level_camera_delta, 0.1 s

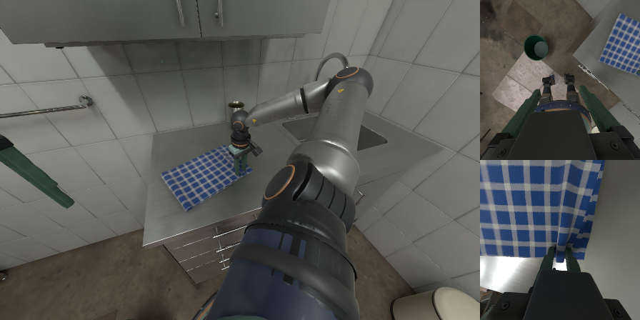R 2 479 462, -1 100 0, 80 1 60, 22. L -259 183 83, 0 100 0, 43 0 90, 80. Head -64 42. Camera 1407, 0 67 74, 100 0 0

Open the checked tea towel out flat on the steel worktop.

R501495500500500500501 L500500500
